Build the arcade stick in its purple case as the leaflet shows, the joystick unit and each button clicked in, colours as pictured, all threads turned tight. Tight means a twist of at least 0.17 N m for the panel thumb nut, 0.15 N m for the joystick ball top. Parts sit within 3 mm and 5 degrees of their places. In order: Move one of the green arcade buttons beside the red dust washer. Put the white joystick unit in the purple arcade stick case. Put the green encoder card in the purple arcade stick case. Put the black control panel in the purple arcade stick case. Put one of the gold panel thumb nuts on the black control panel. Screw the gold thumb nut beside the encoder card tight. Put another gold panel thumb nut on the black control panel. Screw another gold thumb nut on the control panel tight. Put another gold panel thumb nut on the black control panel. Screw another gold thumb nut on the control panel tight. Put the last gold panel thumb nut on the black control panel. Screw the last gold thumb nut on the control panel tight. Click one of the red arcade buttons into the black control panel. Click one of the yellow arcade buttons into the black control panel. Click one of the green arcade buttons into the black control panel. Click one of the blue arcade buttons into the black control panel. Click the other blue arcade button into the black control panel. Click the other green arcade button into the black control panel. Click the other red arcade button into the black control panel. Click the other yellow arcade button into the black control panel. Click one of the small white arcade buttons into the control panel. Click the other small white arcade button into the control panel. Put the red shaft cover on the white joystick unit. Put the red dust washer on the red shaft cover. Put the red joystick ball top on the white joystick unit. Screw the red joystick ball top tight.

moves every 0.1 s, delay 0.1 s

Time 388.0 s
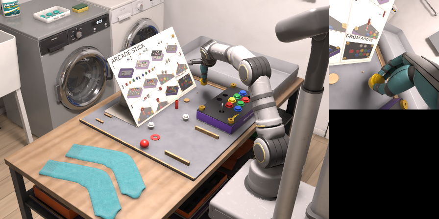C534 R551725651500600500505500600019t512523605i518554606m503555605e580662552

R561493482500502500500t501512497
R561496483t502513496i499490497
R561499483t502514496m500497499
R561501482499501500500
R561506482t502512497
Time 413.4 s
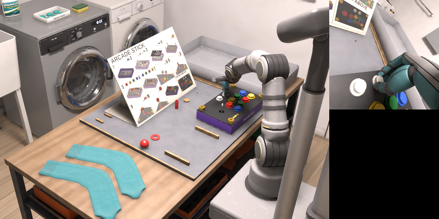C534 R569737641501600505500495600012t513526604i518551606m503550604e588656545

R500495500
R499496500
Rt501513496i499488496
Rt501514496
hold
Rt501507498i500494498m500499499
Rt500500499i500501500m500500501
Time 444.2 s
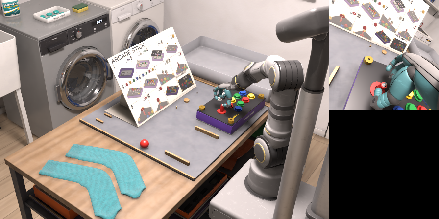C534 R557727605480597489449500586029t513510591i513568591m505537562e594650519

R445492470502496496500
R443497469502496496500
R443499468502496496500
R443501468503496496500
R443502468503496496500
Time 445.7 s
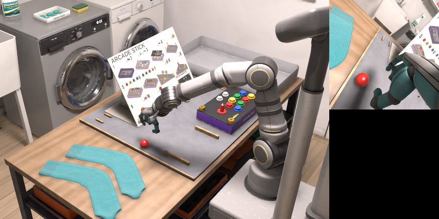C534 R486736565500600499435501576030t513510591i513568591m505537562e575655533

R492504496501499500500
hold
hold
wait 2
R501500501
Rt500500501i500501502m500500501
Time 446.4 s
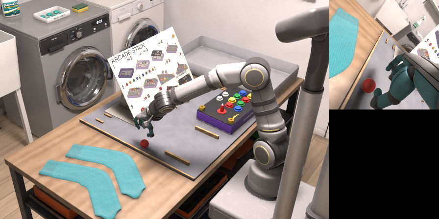C534 R485737564500600500434500575030t513510591i513569592m505536562e573655534

Rt501497506i500506508m499501510
Rt502490511i502513512m498512529
R500500501t501483512i503516511m498531540
Rt501483507i505512506m499549533
Rt499489502m500539516
Rt499495499i502503499m500525502
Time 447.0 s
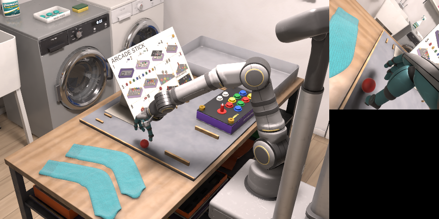C534 R485737564500600500434500575078t514492604i517587605m503578606e573655534

Rm500512499
hold
Rt500502500i501500500m500500501
R500501501t500510501i500495500m500491500
R500503501t500515501i500490500m500488500
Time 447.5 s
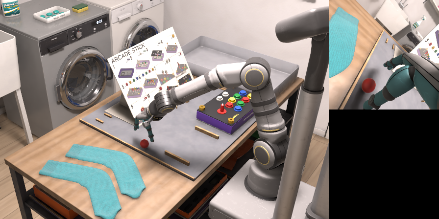C534 R485737564500600500434500575081t513491603i518585605m503588605e573655534

R500505501t500515501m500489500
R501506501t500512500m500488500
R501508501t500506500i500494499m500495500
R500510501t499504500i500497500m500495500
R500512501i500496500m500497500
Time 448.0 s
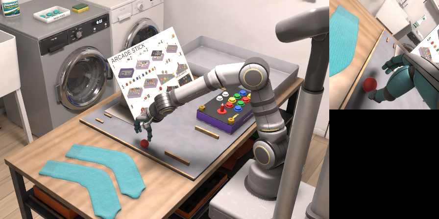C534 R485740564500600500434500575052t513508604i517573605m503572605e572656535

R500515501t500501500i501500500m500499500
R501517501t500505500i500497500m500499500
R500518501t500501500i500498500m500499500
R500514501t500503500m500498500
Rt500498500i500498500
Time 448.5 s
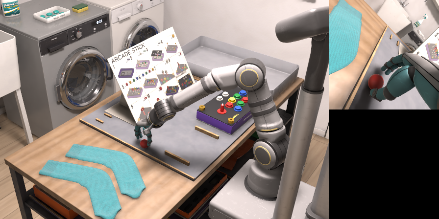C534 R485747565500600500434500575045t513512605i518570606m503569605e569658537

R500503500i500499500m500499500
Rt500499500m500499500
Rt500504500i500495500m500495500
hold
Rt500505500i500495500m500495500
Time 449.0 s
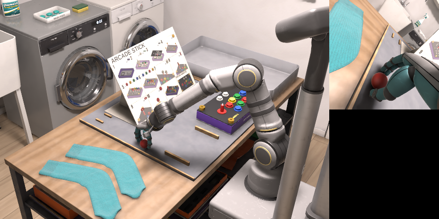C534 R485748564500600500434500575042t513512605i518567606m503566605e569658537

Rt500504500i500494500m500495500
Rt500504500i500494500m500495500
Rt500504500i500494500m500495500
Rt500504500i500494500m500495500
Rt500499500i500499500m500494500
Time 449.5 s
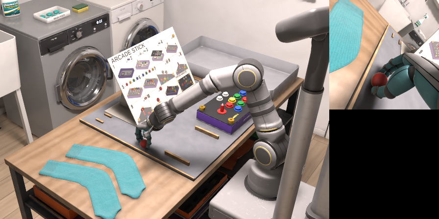C534 R485748564500600500434500575030t513517605i518559606m503559606e569658537

Rt500504499i500497499m500499499
Rt501511498i500494498m500499499
Rt501517496i500491497m500498498
Rm500496499
Rt501512497i499492498
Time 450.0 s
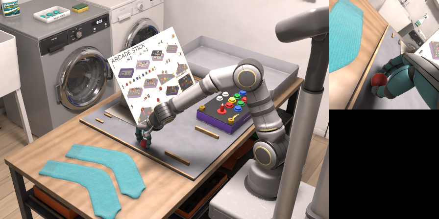C534 R485748564500600500434500575028t513518604i518558605m503558605e569658537

Rt501509498i499493499
hold
hold
Rm500497499
hold
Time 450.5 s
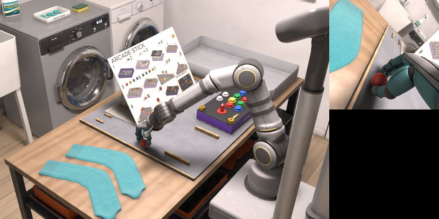C534 R485748564500600500434500575028t513518604i518558606m503558605e569658537

R501499501
hold
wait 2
R501482501
R503464502
R508447505500499500500
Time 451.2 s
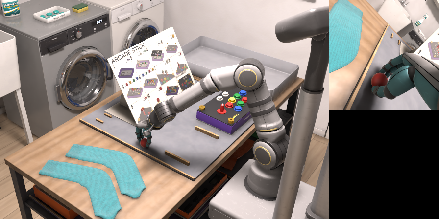C534 R485743565500600500434500575028t513518604i518558606m503558605e571656535

R515443509
R526445515499498500500
R536452521t500512498i500492498m501496499
R546463527t500513498i500491498
R552473530500499500500t500514497i500490497m501495498
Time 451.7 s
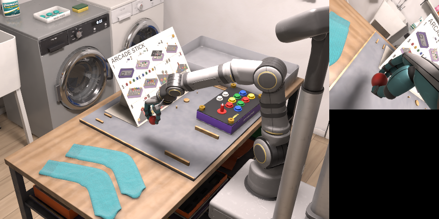C534 R497720572500600500433500574028t513518604i518558606m503558605e585651522

R556482532500498500500
R557487533t501514497
R557491533i499491498
R558494533500498499500
R558497533
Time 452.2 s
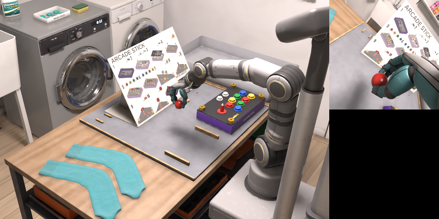C534 R522714586499600500432499573027t512518604i518558605m504558605e592650510

R558498533500498499500
R558500534
R558501534500498499500
R558503534
R556506532
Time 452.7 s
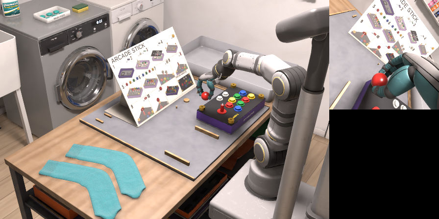C534 R548714601499600500430500571027t512518604i518558605m504558605e594650512

R546514527500499500500
R534519520
R518516511
R508509505500500499500
R501502501t502515497
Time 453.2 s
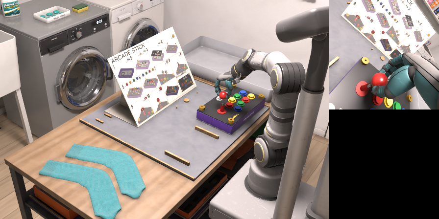C534 R562720608499600500429500570027t512518604i518558605m504558605e594650518

hold
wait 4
R499500501
hold
hold
R499506500
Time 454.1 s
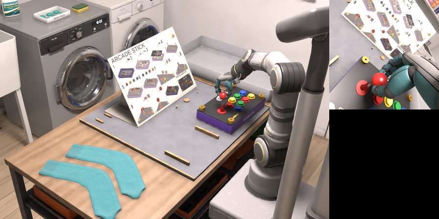C534 R562720609500600500429500570027t513518604i518558606m504558605e594650519

R499511500
R499514501
R499512501
R499510501
R500509501
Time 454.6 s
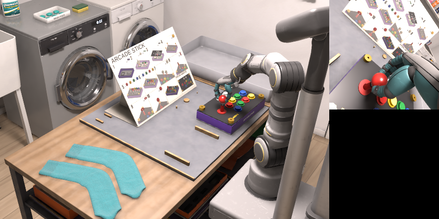C534 R562725609500600500429500570027t513518604i518558606m504558605e593650520

hold
hold
hold
R499501501500512500500
R499501501500523500500t502514497i499492498m500497499
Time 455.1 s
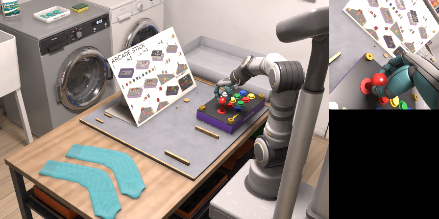C534 R562727609500600500431500572027t513518605i518557605m504557605e593650520

R499501501500532500500t502513497
R500501501500534500500
R500500501500534500500
R500500501500534500500
R500500501500534500500
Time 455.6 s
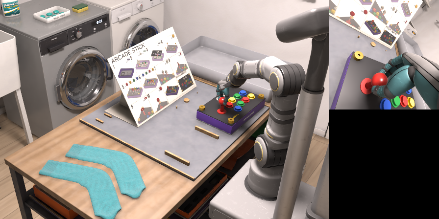C534 R562727609500600500474500597027t513518604i518558605m503558605e592650515

R500501501500534500500
R500501501500534500500
R500500501500534500500
R500500502500534500500t501511498i499492498
R500500502500535500500
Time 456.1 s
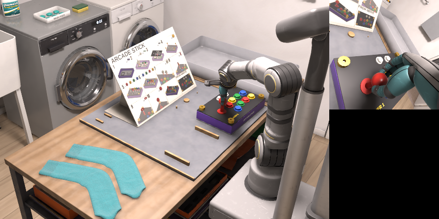C534 R562727609500600500530500595028t513518604i518558605m503558605e589650517

R500500501501535500500
R500500501501534500500
R500500501500534500500
R500500501500532500500t501509499i500494499m500498500
R500500501500522500500t500503500i500498500m500499500
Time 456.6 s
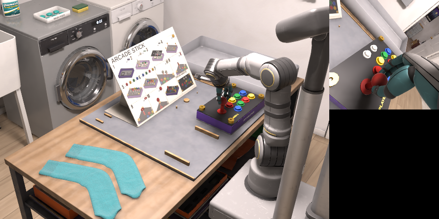C534 R562727609500600500573500569028t513517605i518558606m503558605e588651528

R500500500500511500500t500499500i500501500m500501500
Rt501499500i500501500m500501500
Rt501498500i500502500m500502500
Rt501498500i500503500m500503500
Rt501495500i500507500m500506500
Rt500497500
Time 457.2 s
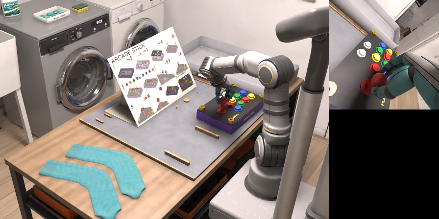C534 R562727609500600500576500564034t513515605i518561606m503561605e587652531

Rt500499500i500504500
hold
hold
hold
R500500502494479504500i500499500
R500501502489458508500
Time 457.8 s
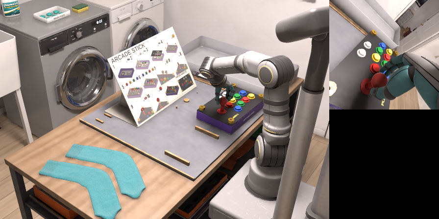C534 R562727609499600498573502568040t513513605i518566606m503565605e588652530

R501500503484441510500
R500499504483438508500
R499499505482437504500
R497499505482437501500
R496500503481437497500e511507537
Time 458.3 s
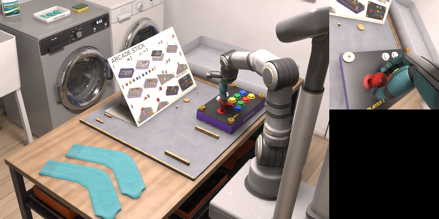C534 R562727609507595469482532593040t513513605i518565606m503565605e590651528

R495500501483437494500
R496501499488437494500
R496500498494437497500
R497500496498437499500
R498500496500437500500
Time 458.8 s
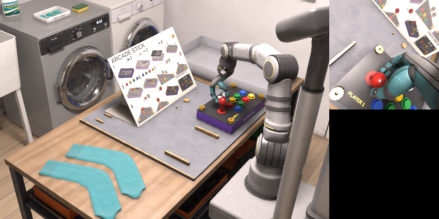C534 R562727609540589477422546543040t513513605i518565606m503565605e594654541

R499500495500437500500
R500500496500438500500
R501500496500438500500e508504508
R502500496500438500500
R503500496500437500500
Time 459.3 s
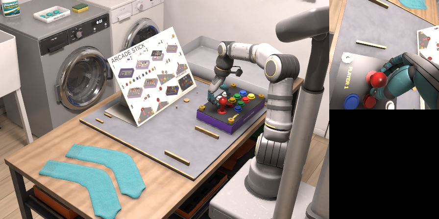C534 R562727608539589523424545454040t513513605i518565606m503565605e597656544

R503500497500437500500
R503500498500437500500
R504500499500438500500
R504500499500438500500
R504500500500441500500t500503500i500496500m500497500e507501501
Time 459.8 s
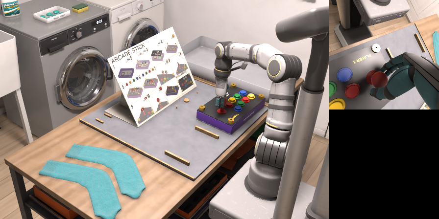C534 R562727608503589546494546411040t513513605i518565606m503565605e598656545

R503500500500459500500t500509500i500490500m500491500
R501500501500479500500t500504500i500498500m500496500
Rt500505499i500496499m500499500
Rt500507498i500495498m500501499
Rt500509498i499493498m500499499
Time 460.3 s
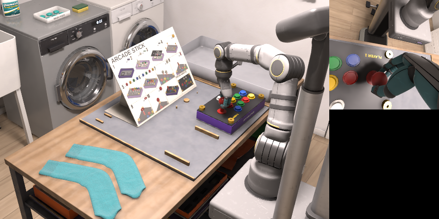C534 R563727608491589545518546413029t513520604i518561605m503561605e600657545

R500499500500504500500
R498499500500523500500t500509498i499491498m500496499
R496499500500545500500
R494500501500561500500
R494500502500566500500t502509498
R495499503500566500500
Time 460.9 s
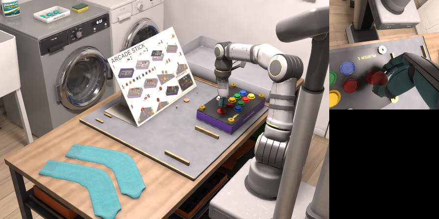C534 R562727608515589543472546416028t512520604i518561605m503560605e598657545

R495499504500566500500t501506499i500493499m500499500
R496499504500567500500
R497500505500567500500
R498500505500567500500
R499500506500566500500
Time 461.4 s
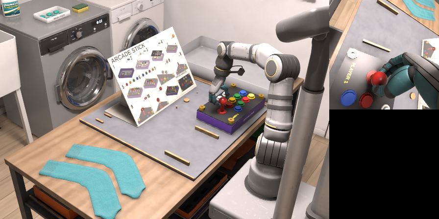C534 R562727608546589505412546489029t513519604i518560605m503560605e595655543

R500499506500566500500t501504499i499496499
R501500505500567500500
R502500505501567500500
R503500504501567500500
R503499503501566500500i500497500
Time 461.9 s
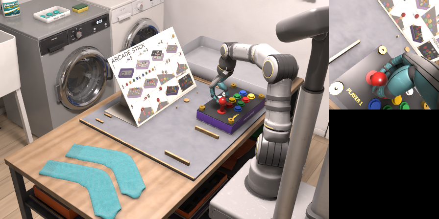C534 R562727609532589467438546564029t513518604i518560605m503560605e592654539

R504499503500566500500t501506499
R504500502500567500500
R504500501500567500500t502507499i500496499
R504500500500567500500t502508499i500495499
R504500499500567500500t503509499m501499500
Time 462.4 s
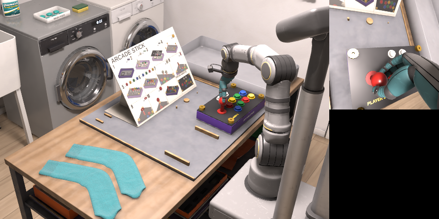C534 R563727609489589456521545587029t512518604i518559605m503559605e590653535

R504500498500567500500t504510499i500494499e500500499
R503500497500567499500t504511498m500498500
R502500497500567499500
R501500497499567499500m500498499
R500500496499567500500i499493498
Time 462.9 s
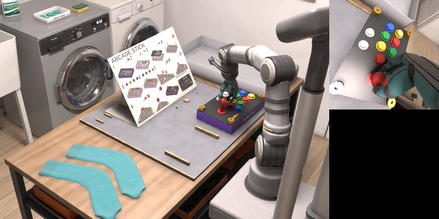C534 R563727609457589487585545527028t511519604i518559605m503559605e589653535

R500500496499567500500
R499500496500566500500
R498500497500563500500t504508499i500495499
R498500498500544500500t501503500i500498500m500499500
R499500500499523500500t500499500i500501500m500501500
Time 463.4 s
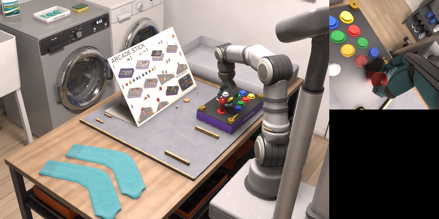C534 R563727608465589530569546444028t511519604i518560605m503559605e588653537

Rt500499500i500501500
Rt500498500i500502500m500502500
Rt501497500i500502500m500503500
Rt501496500i500504500m500504500
Ri500503500
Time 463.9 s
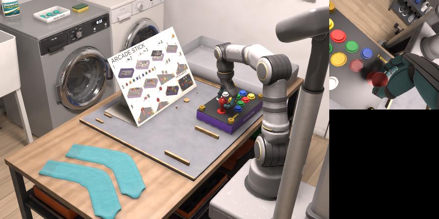C534 R563727608468589533562546436034t511516605i518563605m503563605e588654538

hold
Rt501499500
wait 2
R501500501500477500500
R502500503500454500500
R502499504500437500500
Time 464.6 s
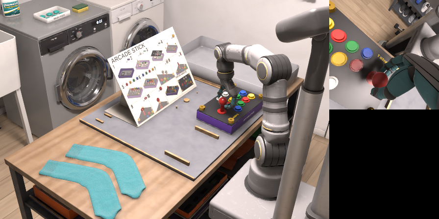C534 R563727608462589524575546452039t512514604i518565605m503565605e588653537

R501499505500434500500
R500499505500434500500
R499500505500433500500
R498499504500433500500
R497499504500433500500
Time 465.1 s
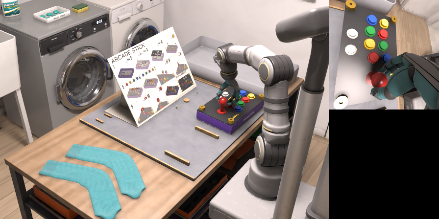C534 R563727609457589485584546530039t512514604i518565605m503565605e589653535

R496499503500434500500e506500500
R495500503500434500500
R495500502500433500500
R495500501500433501500
R495500500500433501500
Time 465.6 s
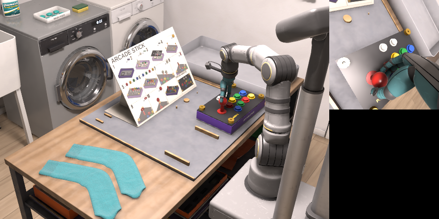C534 R562727609495589455509546589039t512514604i518565605m503565605e591653536

R495500499500433500500
R496500499500433500500
R496500498500433500500
R497500497500434500500e508503511
R497500496500433500500
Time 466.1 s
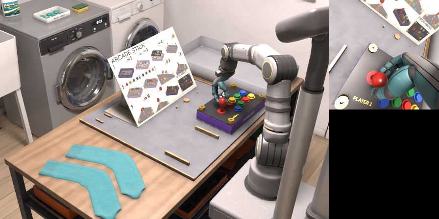C534 R562727609533589469435545561039t512514604i518565605m503565605e593654539

R498500495500433500500
R499500495500433500500
R500500495500434500500
R501500496500434500500
R502500496499433500500
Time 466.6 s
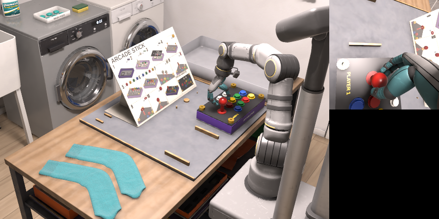C534 R562727608544589512414546477039t512514604i518565605m503565605e596655543

R503500497499433500500
R504499497500433500500e507503505
R505500498500434500500
R505500499500434500500
R505500500500437500500t500503500i500497500m500498500
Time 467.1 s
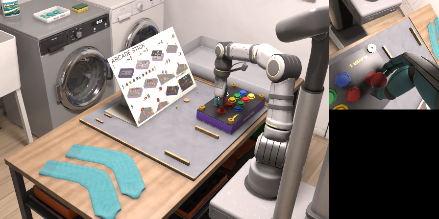C534 R562727607508589545483545413039t512514604i518565605m503565605e598656544

R503500500500456500500t500509500i500491500m500492500
R501500500500478500500t500504500i500495500m500496501
Rt500505499m500499500
Rt501509498i500497499m500501499
Rt501511498i500495499m500500499
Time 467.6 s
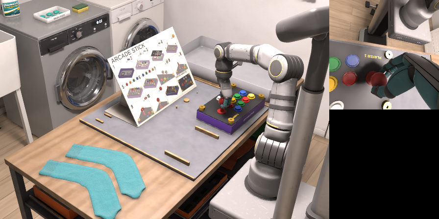C534 R563727607491589545518546413031t513518604i518560606m503561605e599656544

R499500500500504500500t500510498
R498500500500522500500t500511498i500493499m500497500
R496500500500544500500
R495500500500560499500
R495500501500566500500t502509499i499495499m500499500
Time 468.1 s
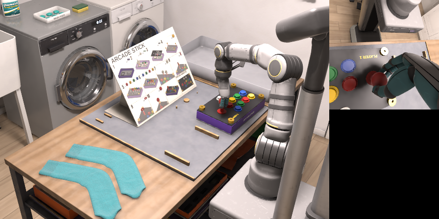C534 R562727608515589543472546415028t511519604i518559605m503559605e598656544

R495500502500567500500t502508499i499496499
R496500504500567500500t503509499
R496500505500567500500t503511498i499495499
R497500505500566500500i499494498m500498499
R498500505500566500500
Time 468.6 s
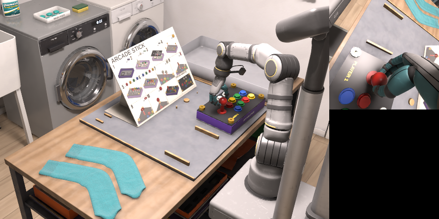C534 R562727608543589515416546471028t512519605i518560605m503560605e595655543

R499500505500567500500t503510498
R500500505500567500500t503511498i500493499
R501500505501567500500
R502500504500566500500
R503500504500566500500
